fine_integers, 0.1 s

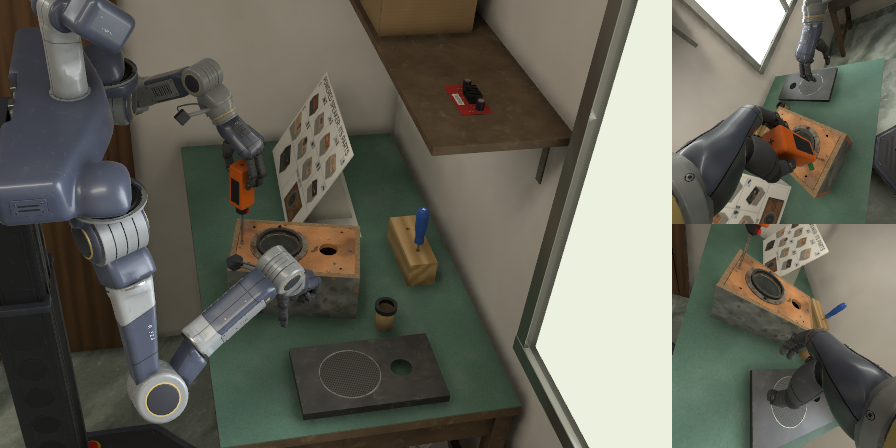R 408 -103 183, 0 0 -100, 51 86 0, 60, tips 15 9 124, 24 84 126, 6 85 125, -10 41 66, -21 40 59. L 347 179 318, 1 1 -100, -70 72 0, 35, tips 12 -21 124, 26 -70 125, 9 -72 125, -10 -43 56, -22 -41 51. Base. Camera 156 -1340 1415, 20 76 -62, 97 -22 6
40754,-10281,18296,-8221,-30308,2,6030,1517,923,12446,2388,8443,12551,628,8464,12550,-1007,4053,6592,-2126,3958,5912,34684,17933,31750,-11799,28957,47,3474,1202,-2121,12389,2557,-6993,12495,883,-7197,12517,-1006,-4322,5561,-2176,-4144,5089,0,0,0

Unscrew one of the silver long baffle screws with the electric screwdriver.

40856,-10235,18269,-8217,-30297,15,6090,1521,885,12445,2387,8497,12550,625,8478,12553,-1009,4056,6608,-2097,3960,5911,34616,18035,30642,-11818,29051,125,2022,2224,-6992,10135,2104,-4522,11670,524,-4667,11472,-1013,-4287,5560,-2136,-4141,5093,14,5,1
